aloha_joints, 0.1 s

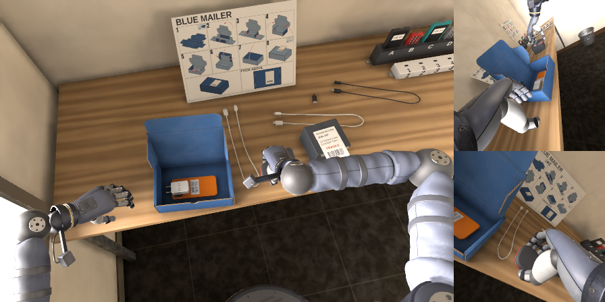R joints 74 44 -81 122 42 -93 87, 506 -150 932, 0 0 -100, 98 -21 0, 52, tips 15 12 124, 21 79 126, 4 79 126, -12 73 122, -27 74 110. L joints 44 54 -35 83 109 -75 -63, 549 281 931, 7 -25 -96, -25 93 -26, 47, tips 15 -16 125, 21 -78 126, 4 -78 126, -12 -78 121, -28 -80 109. Torso joints 673. Base. Camera 216 93 1777, 42 -16 -89, -37 -93 -1
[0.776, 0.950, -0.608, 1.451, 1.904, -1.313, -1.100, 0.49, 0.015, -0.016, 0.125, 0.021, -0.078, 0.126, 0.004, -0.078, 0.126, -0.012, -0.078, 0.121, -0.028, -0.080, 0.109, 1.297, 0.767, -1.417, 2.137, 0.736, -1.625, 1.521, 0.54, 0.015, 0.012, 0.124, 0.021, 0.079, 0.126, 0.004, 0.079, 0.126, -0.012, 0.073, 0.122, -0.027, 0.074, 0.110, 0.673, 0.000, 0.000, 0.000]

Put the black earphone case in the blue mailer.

[0.774, 0.950, -0.607, 1.450, 1.905, -1.312, -1.103, 0.49, 0.015, -0.016, 0.124, 0.021, -0.078, 0.126, 0.004, -0.078, 0.126, -0.012, -0.078, 0.121, -0.028, -0.080, 0.109, 1.290, 0.604, -1.445, 2.105, 0.698, -1.698, 1.601, 0.38, 0.016, 0.047, 0.116, 0.020, 0.059, 0.122, 0.005, 0.067, 0.123, -0.012, 0.070, 0.121, -0.027, 0.074, 0.110, 0.674, 0.000, 0.000, 0.000]
